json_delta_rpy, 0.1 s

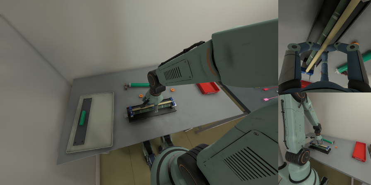R 285 52 62, 0 0 -100, 100 0 0, 17, tips 0 -20 133, 13 8 133, -12 7 133. Base. Head -14 56. Camera 51 193 591, 54 -14 -83, -24 -97 0

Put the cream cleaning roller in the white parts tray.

{"arm": {"grip": 0.08, "index": {"index_x": -1.2, "index_y": -0.6, "index_z": 0.0}, "middle": {"middle_x": 1.5, "middle_y": -0.8, "middle_z": 0.0}}}
